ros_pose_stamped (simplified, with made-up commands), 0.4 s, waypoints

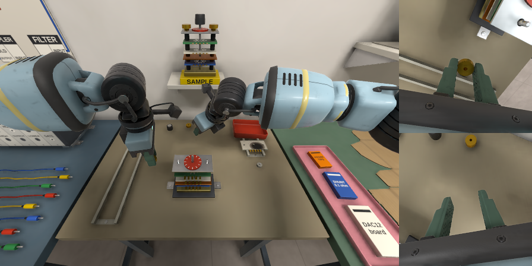R 613 -8 93, 42 31 -85, 62 -78 2, 39. L 468 135 116, 0 0 -100, -98 -19 0, 24. Base. Head 0 43. Camera 218 0 442, 73 0 -68, 0 -100 0
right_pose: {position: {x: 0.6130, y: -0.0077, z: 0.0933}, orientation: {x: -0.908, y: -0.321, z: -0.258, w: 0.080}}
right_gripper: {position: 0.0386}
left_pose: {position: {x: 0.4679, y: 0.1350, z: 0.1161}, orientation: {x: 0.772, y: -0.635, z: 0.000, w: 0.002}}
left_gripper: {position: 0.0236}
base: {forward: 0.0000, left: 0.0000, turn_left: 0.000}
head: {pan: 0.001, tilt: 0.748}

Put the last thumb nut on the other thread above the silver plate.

right_pose: {position: {x: 0.6670, y: 0.0166, z: 0.0384}, orientation: {x: -0.905, y: -0.254, z: -0.329, w: 0.086}}
left_pose: {position: {x: 0.4379, y: 0.0801, z: 0.1690}, orientation: {x: 0.818, y: -0.575, z: -0.003, w: 0.003}}
left_gripper: {position: 0.0002}
head: {pan: 0.001, tilt: 0.747}
